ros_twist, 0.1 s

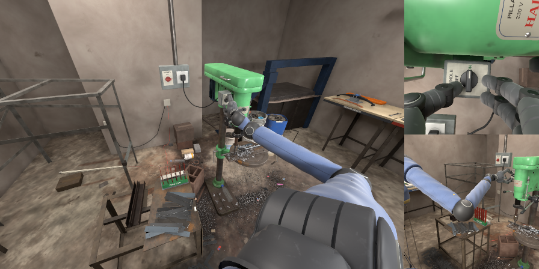R 712 -912 703, 78 -63 -1, 0 1 -100, 29, tips 0 -26 176, 15 25 178, -15 25 178. Base. Head -45 32. Camera 117 -74 1083, 60 -60 -53, -71 -71 0

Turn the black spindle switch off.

twist: {linear: {x: 0.017, y: -0.003, z: -0.025}, angular: {x: 0.00, y: 0.00, z: 0.00}}
gripper: {position: 0.029}
thumb: {thumb_x: 0.000, thumb_y: 0.000, thumb_z: 0.000}
index: {index_x: 0.000, index_y: 0.000, index_z: 0.000}
middle: {middle_x: 0.000, middle_y: 0.000, middle_z: 0.000}
cmd_vel: {linear: {x: 0.000, y: 0.000}, angular: {z: 0.00}}
head: {pan: 0.00, tilt: 0.00}
